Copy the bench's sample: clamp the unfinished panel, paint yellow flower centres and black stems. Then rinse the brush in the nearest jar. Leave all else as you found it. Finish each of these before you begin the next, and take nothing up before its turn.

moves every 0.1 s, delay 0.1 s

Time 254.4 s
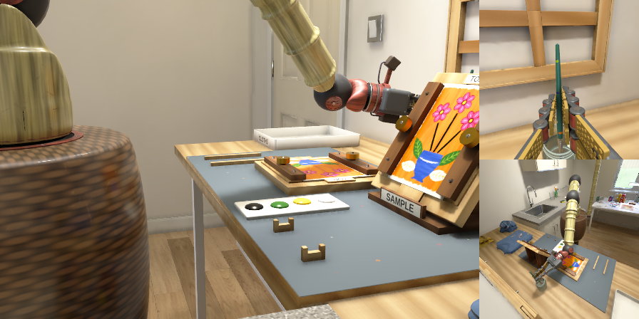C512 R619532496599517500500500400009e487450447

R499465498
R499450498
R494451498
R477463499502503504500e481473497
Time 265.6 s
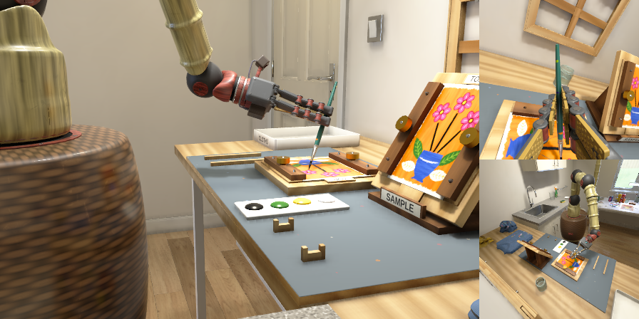C512 R547534505595531497510460409009e452428452

R502500506
R502500509
R502499510
R501499510
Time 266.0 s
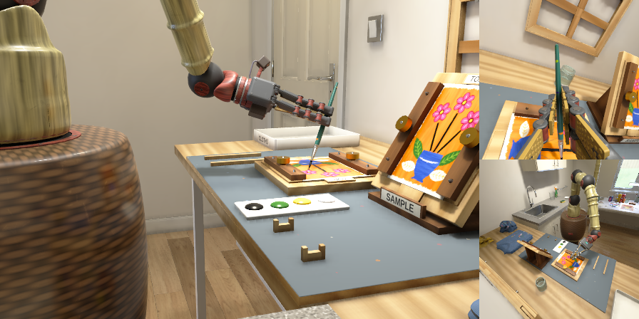C512 R547535506595531496510459409009e452429453

R501498510
R501499509
R501499510
R502499510
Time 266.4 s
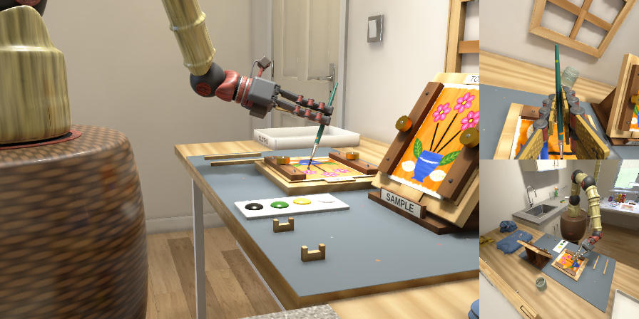C512 R548535511595531496510459409009e453430456

R502499510
R501499509
R501498509
R501498506
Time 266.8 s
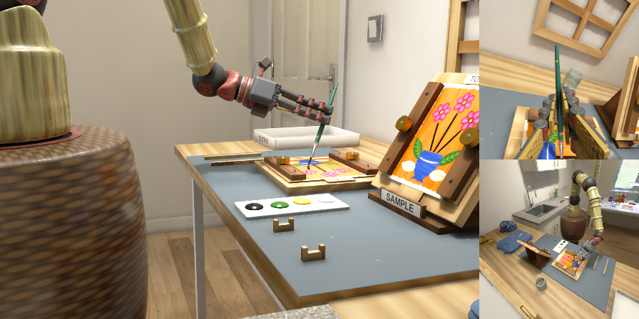C512 R549535515595531496510459409009e453431458

R500498502
hold
hold
R501495499
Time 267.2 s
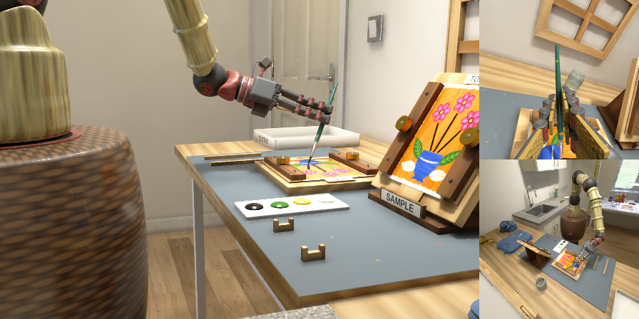C512 R549535517595531497510459409009e453432459

R504491498
R511489491
R518492483
R522495478
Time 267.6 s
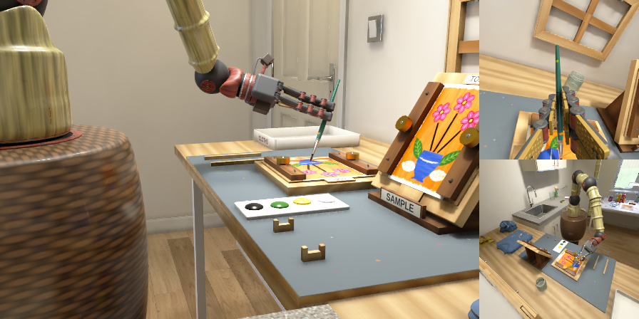C512 R550533517595531497510460409009e454430458

R522497478
R519499482
R514501486500500499500
R508501492
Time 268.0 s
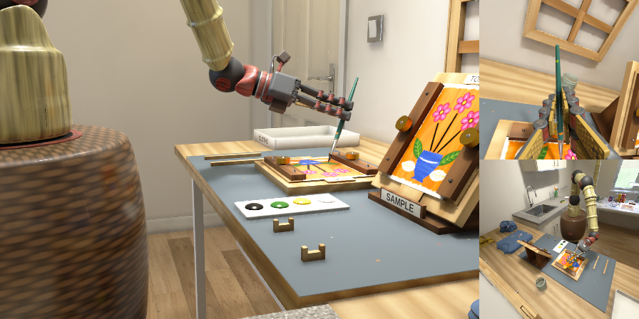C512 R560532508595531497510460409009e458429453

R502500496
hold
hold
hold
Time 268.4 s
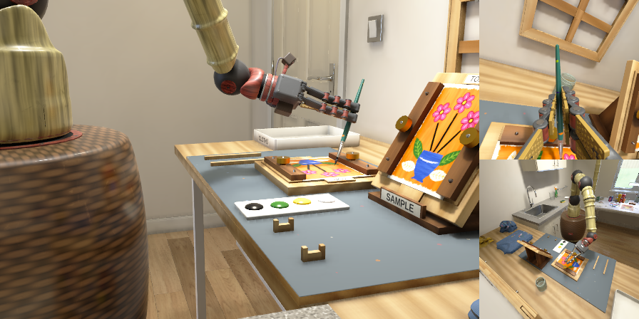C512 R562533507595531497510460409009e459430453

hold
R500500499
R500503499
R499504498
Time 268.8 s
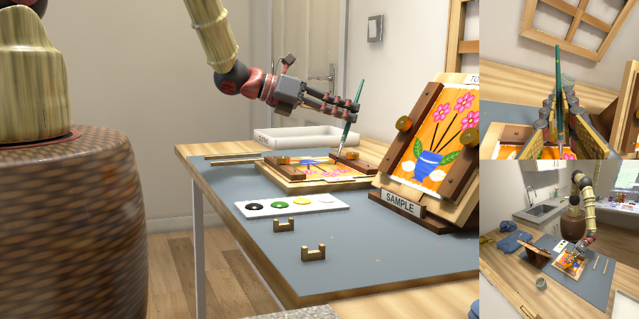C512 R562533507595531497510460409009e459430453

R499503498
hold
Re497509495
Re497509494
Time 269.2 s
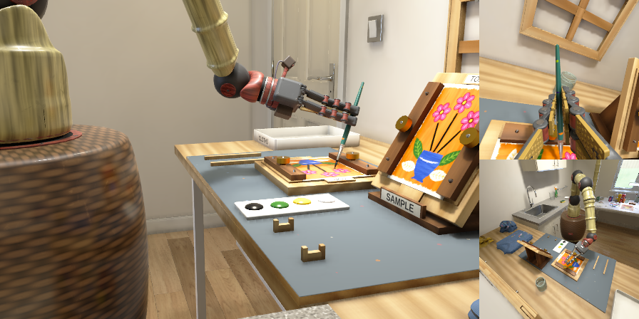C512 R562535507595530497510460409009e460431453

hold
hold
R497500502
R495500506
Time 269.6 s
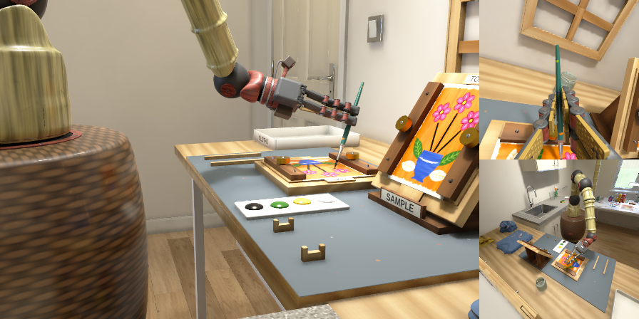C512 R562535507595531497510460409009e459432452

R493500509501500501500
R492500510
R492499510
R493500509
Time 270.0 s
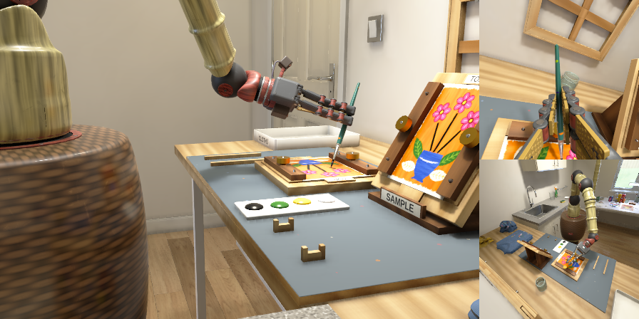C512 R560535510595531497511459409009e458433454

R493500508
R493499509
R492499509
R492499510
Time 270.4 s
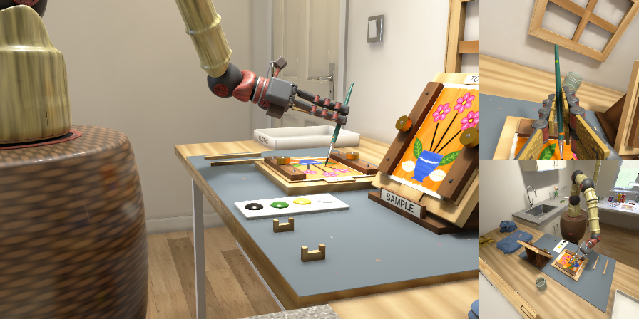C512 R558535513595531497511458410009e457433456

R492500509
R493500509
R495500505
hold
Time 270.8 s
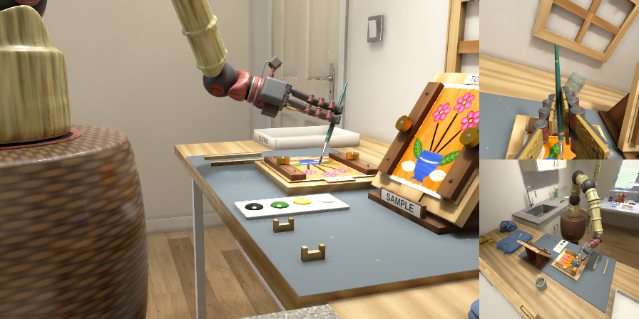C512 R555535517595531497511459410009e456434459

hold
R499499499
R500497499502501501500
R503489498503502505500e501492494
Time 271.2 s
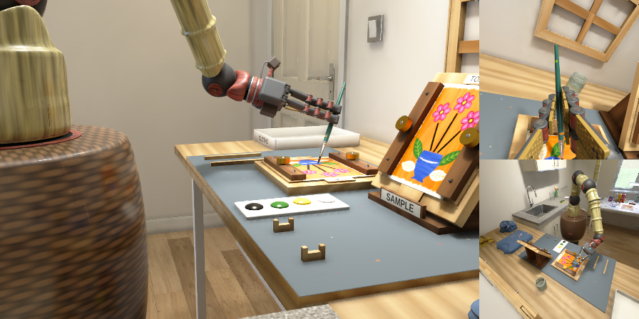C512 R554535518595531497511458410009e456434459

R510479495505503511500
R527474488507506516500
R542476482509508519500
R552480481510510516500
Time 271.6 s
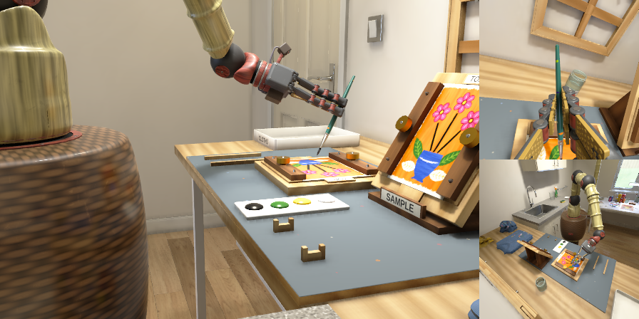C512 R559529517590543495511465407009e457427454

R553481481510511511500
R552481481509512504500
R551479480508511498500
R551478479507511491500
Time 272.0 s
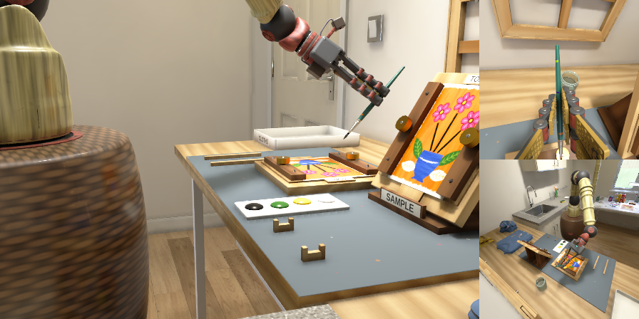C512 R581522509580559489501480402009e469421451

R552478479507511485500
R552479480506510479500
R550479481504509473500
R542482483502507470500
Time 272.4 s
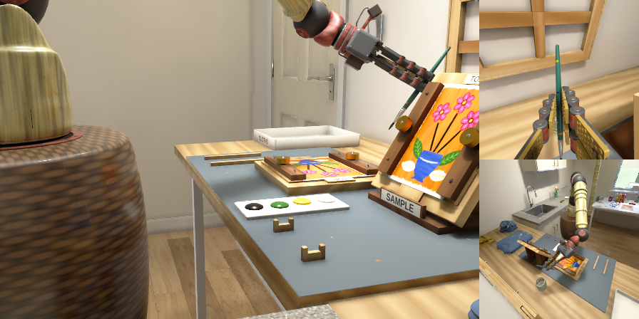C512 R600515502585549482485490402009e478427451

R531485487500505471500
R515490493499502480500
R504494498
R498495499500500497500
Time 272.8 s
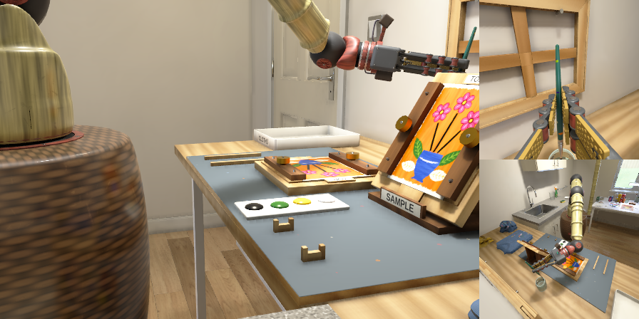C512 R617510497596515475474500403009e484443453

hold
R499501499
R503513497
R505525495500500499500
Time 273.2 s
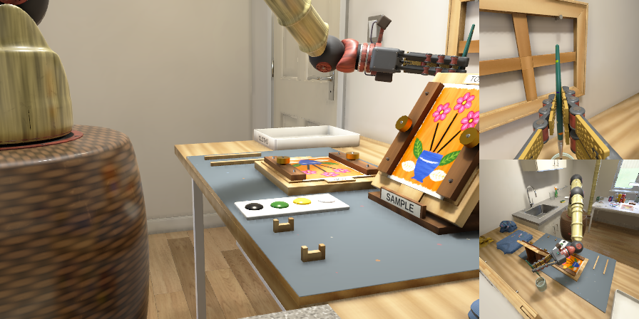C512 R616509497596512475474500403009e484444453

R504535495
R501539497
R499538498
R499533500
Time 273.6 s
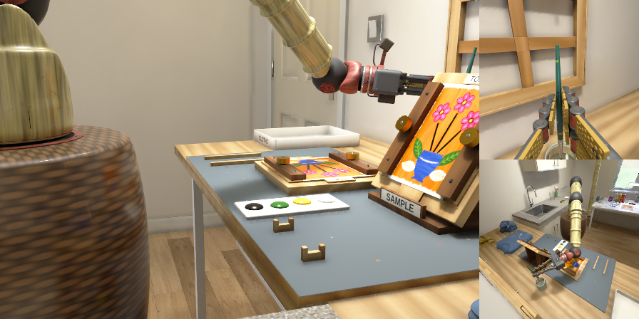C512 R618522496596512474474500403009e487453455

R501520505
R502509507
R504500500
R504499489
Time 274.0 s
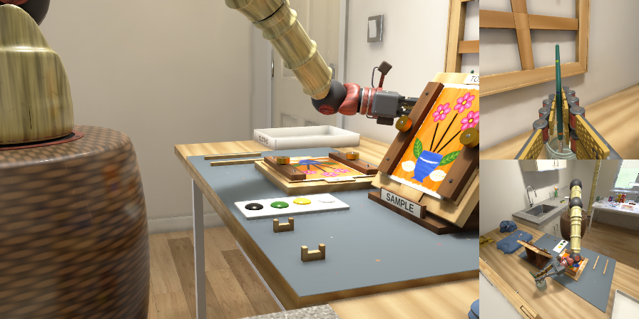C512 R619532497596511474474500403009e489461458

R498497484
R491497487
R488498499
R492498509
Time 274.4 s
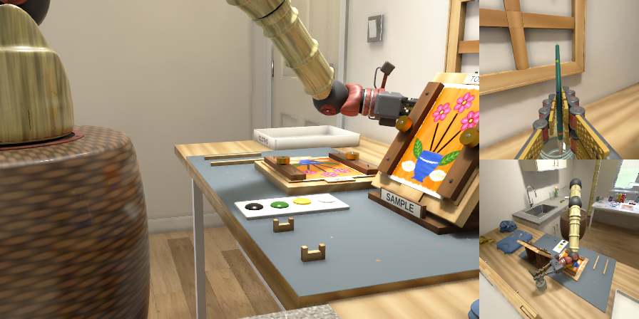C512 R618532493596512475475501403009e489459456

R501499514
R509499510
R511499498
R507497487
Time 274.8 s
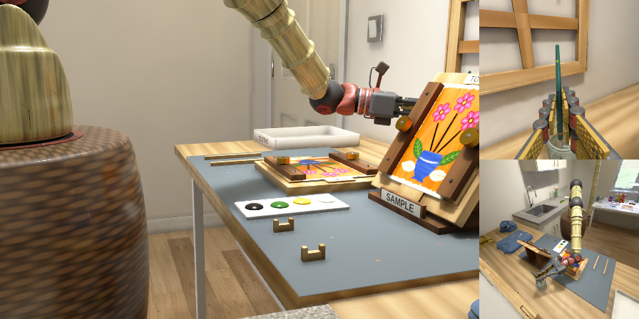C512 R618533498596512474474500403009e489461459

R497497483
R489497487
R488498499
R492498510
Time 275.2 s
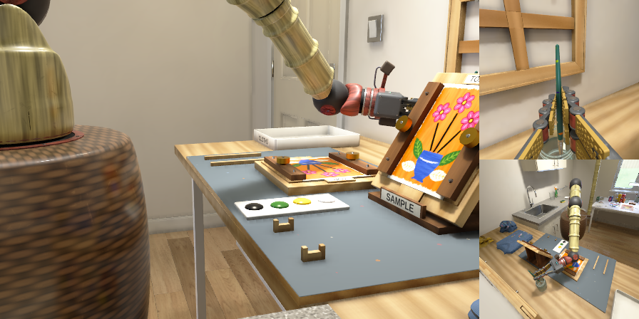C512 R618532493596512475475501403009e489459456

R502499514
R509499509
R511498497
R507497487
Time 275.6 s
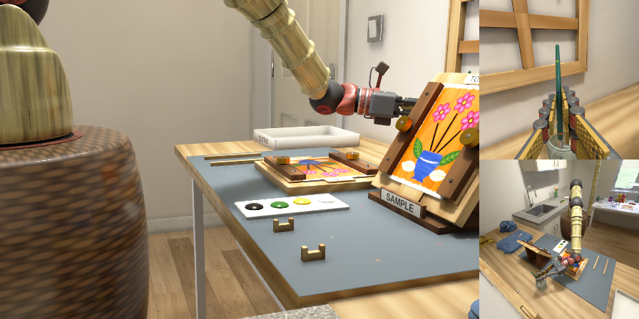C512 R618533498596512474474500403009e489461459

R498497483
R490497487
R488498499
R492498510
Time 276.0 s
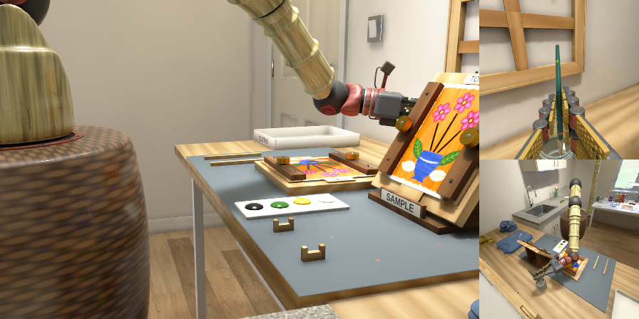C512 R618532493596512475475501403009e489458456

R501499514
R509499510
R511499498
R507498487
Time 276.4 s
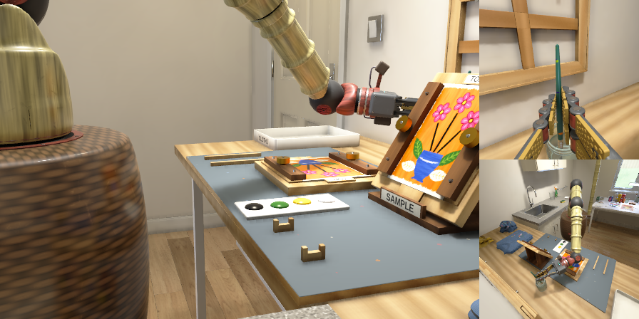C512 R618533498596511474474500403009e489460459

R498497483
R489497487
R487498499
R492498510
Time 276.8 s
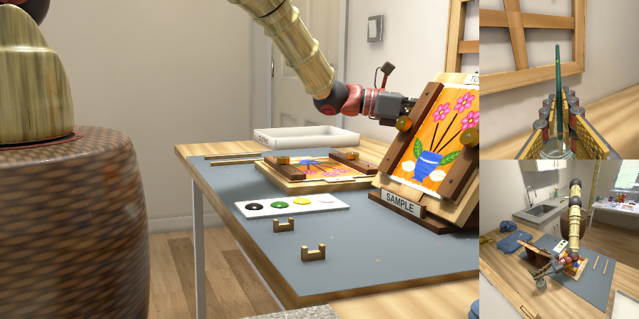C512 R618532493596512475475501403009e489458456

R502499514
R510499509
R511498497
R507497487
